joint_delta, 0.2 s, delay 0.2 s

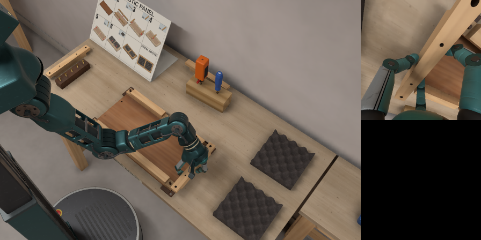R joints 29 21 94 -28 -84 -140, 456 -275 72, 1 -3 -100, -26 96 -3, 59, tips 0 -13 154, 44 25 152, -44 25 152. Torso joints 750. Base. Camera 46 -744 1351, 32 44 -84, 81 -59 0

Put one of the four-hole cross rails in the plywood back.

R448479509461473562485t500529482i487492499m514492498 B500500500
